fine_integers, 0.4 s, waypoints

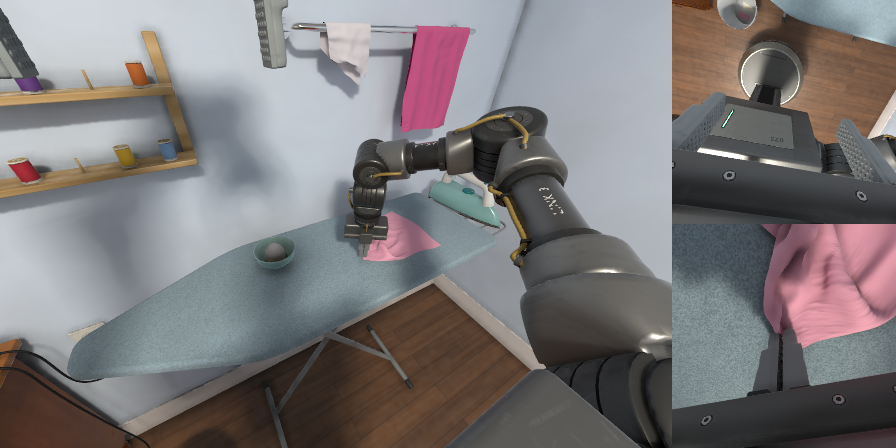R 567 -375 901, 9 -5 -99, -55 -83 -1, 2. L 315 -40 1390, 0 0 -100, 0 -100 0, 110. Camera 128 -42 1391, 71 -39 -58, -48 -88 0
56737,-37518,90148,29799,-9026,1627,180,31513,-3992,138975,31415,-7,-11,11000

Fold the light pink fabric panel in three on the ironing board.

54811,-39094,92978,31037,-7151,1740,0,31425,-4037,138986,31415,-16,3,11000
